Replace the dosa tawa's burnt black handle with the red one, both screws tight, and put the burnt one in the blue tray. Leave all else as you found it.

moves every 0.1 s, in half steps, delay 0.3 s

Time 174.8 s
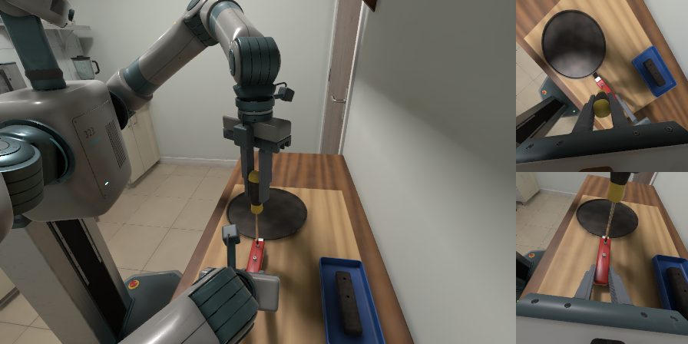C529 R497615341510571570599500486030e431553234 L500575360499600500585501448028e469488437

L499506501500586500500e524532509
L499506501500620500500
L500504500500630500500e535552515
L500504500499632501500
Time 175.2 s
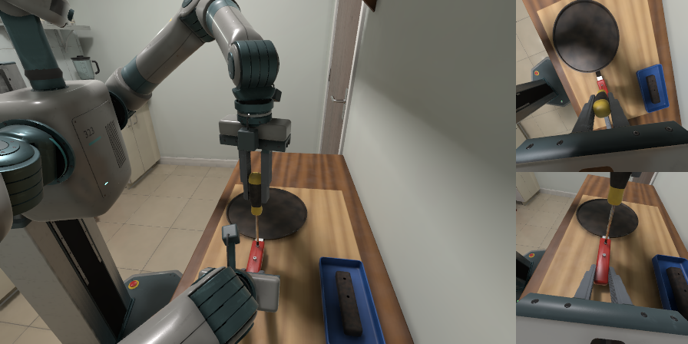C529 R497615341510571570599500486030e432553234 L500577360500600500592500461028e467485436

L500504500499634501500e530552511
L499504501499634501500
L499504501499634501500e524546509
L497504500500634500500
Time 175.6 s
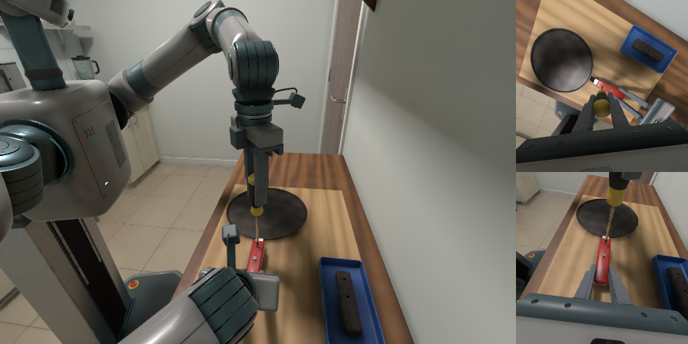C529 R497615341510571570599500486030e432553234 L500577360500600501538500407028e472493439

L497504500500634500500
L497504500500634500500e520544502
L497504503499634501500
L497504503499634501500
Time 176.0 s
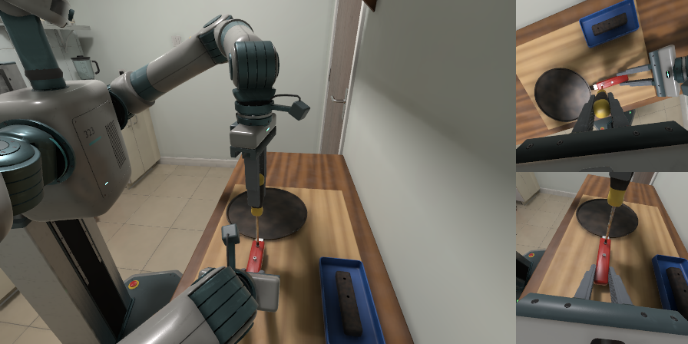C529 R497615341510571570599500486030e431553234 L500577359500600500458500409028e476500441

L496504502500634500500e514538502
L496504502500634500500
L496504502500634500500
L496504504500634500500e513538501
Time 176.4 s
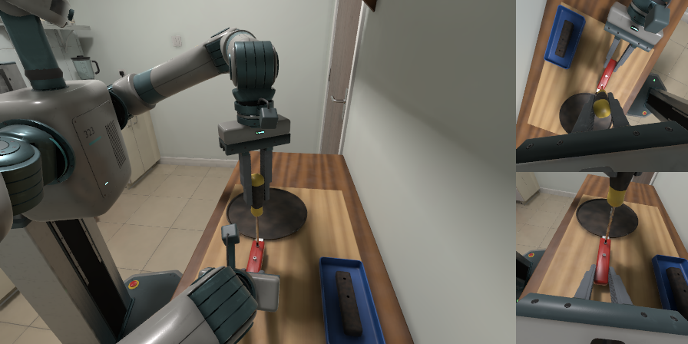C529 R497615341510571570599500486030e431553234 L500577359500600500405500468028e479507442

L496504504499634499500
L496504504499636499500e510530501
L497504503500636500500
L497504503500636500500
